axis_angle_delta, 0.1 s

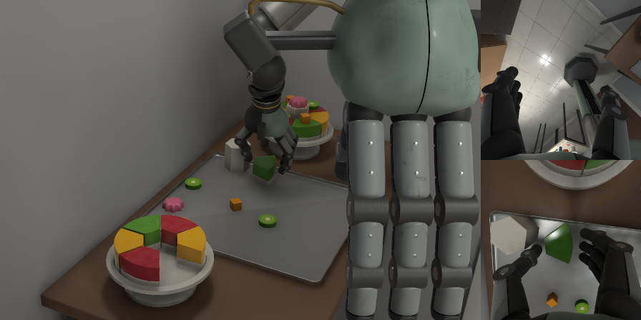R 380 -579 56, -8 -25 -96, -96 29 1, 60, tips 0 -40 145, 23 39 147, 0 38 147, -23 38 147. L 430 357 515, 0 0 -100, 0 -100 0, 126, tips 0 76 145, 23 -74 147, 0 -74 147, -23 -74 147. Base. Camera 542 699 741, -7 -88 -47, -100 6 4

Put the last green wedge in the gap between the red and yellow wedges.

right position: 0.0 0.0 -1.3; rotation: 0.74 0.09 0.66 0.3; gripper: 6.1; thumb: 0.0 0.0 0.1; index: 0.0 0.0 0.0; middle: 0.0 0.0 0.0; ring: 0.0 0.0 0.0
left position: 0.0 0.0 0.0
base: 0.0 0.0 0.0
